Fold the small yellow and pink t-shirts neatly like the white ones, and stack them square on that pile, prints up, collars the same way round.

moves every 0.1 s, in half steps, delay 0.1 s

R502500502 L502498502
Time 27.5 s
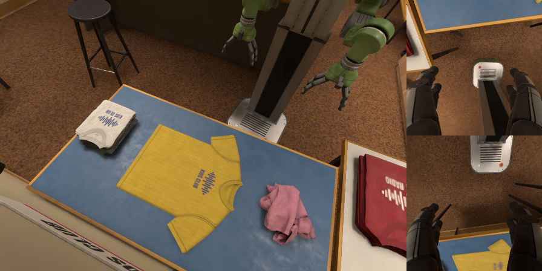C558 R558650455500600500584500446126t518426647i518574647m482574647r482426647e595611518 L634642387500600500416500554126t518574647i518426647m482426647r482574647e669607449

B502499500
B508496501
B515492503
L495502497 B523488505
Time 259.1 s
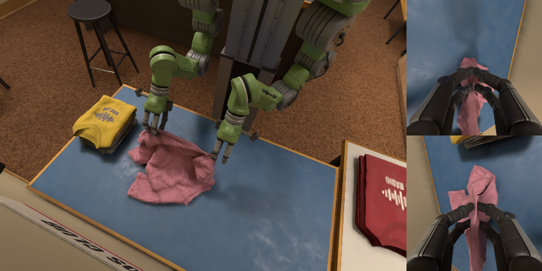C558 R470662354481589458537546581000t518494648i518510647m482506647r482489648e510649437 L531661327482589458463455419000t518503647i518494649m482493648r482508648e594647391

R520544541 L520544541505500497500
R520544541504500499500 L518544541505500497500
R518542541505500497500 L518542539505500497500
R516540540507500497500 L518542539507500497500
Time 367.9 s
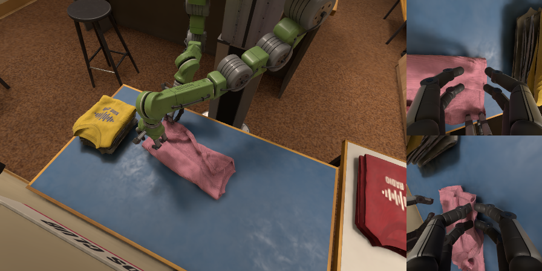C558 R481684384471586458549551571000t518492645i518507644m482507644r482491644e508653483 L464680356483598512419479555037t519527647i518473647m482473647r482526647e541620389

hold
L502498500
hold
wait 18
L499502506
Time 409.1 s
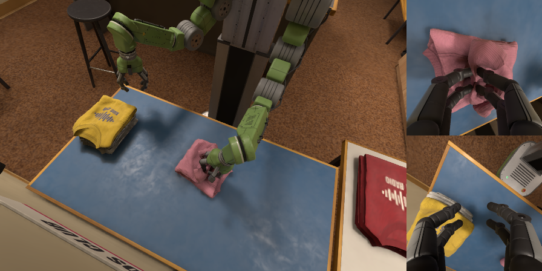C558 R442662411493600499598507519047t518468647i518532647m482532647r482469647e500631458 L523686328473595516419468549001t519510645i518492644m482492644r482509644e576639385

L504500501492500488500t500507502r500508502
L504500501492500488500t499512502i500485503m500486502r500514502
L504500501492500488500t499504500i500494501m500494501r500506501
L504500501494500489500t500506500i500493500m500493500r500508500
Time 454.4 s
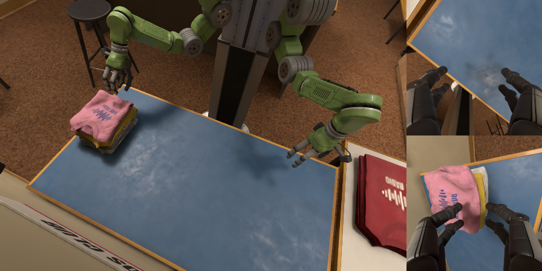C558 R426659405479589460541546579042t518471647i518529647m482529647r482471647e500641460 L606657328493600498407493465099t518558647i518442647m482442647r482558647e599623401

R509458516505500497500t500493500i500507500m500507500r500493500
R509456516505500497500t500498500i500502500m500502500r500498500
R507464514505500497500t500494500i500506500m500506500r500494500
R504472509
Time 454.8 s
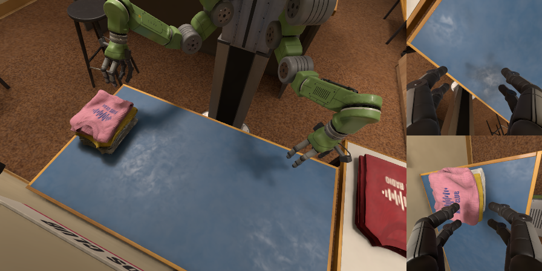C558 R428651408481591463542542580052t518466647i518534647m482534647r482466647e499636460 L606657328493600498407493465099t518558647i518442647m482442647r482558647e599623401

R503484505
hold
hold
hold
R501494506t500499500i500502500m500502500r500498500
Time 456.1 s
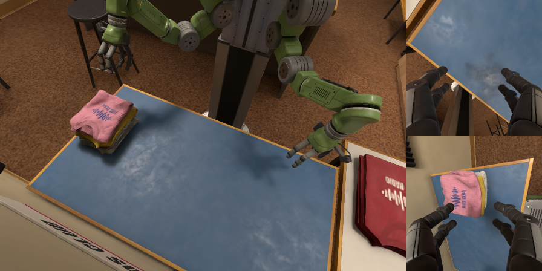C558 R429638412478589459540546579075t518454647i518546647m482546647r482454647e496633460 L606657328493600498407493465099t518558647i518442647m482442647r482558647e599623401

R499470512495500503500t500497500i500503500m500503500r500497500
R500474510495500503500t500494500i500506500m500506500r500494500
R500482508
R501492504498500500500
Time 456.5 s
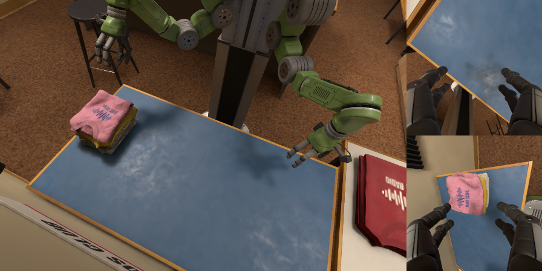C558 R428633414477587456539550577086t518448647i518551647m482551647r482449647e496631460 L606657328493600498407493465099t518558647i518442647m482442647r482558647e599623400

hold
R502498502
hold
hold
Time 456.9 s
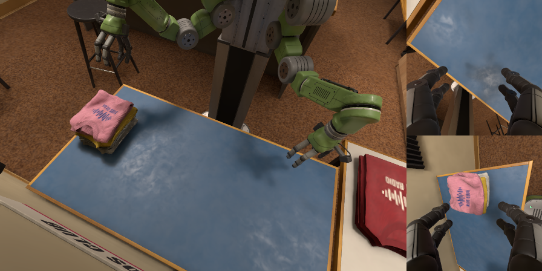C558 R428632414477587456540550577090t518447647i518552647m482553647r482447647e496631460 L606657328493600498407493465099t518558647i518442647m482442647r482558647e599623400

hold
hold
hold
hold
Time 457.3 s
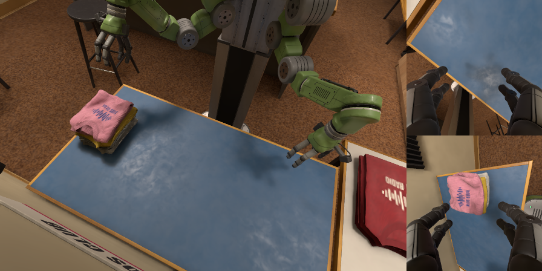C558 R428632414477587456540550577090t518447647i518553647m482553647r482447647e496631460 L606657328493600498407493465099t518558647i518442647m482442647r482558647e599623400

hold
hold
hold
hold
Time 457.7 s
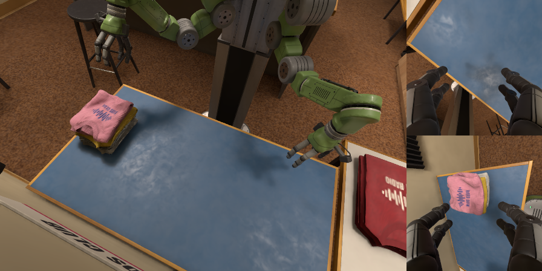C558 R428632414477587456540550577090t518447647i518553647m482553647r482447647e496631460 L606657328493600498407493465099t518558647i518442647m482442647r482558647e599623400

done
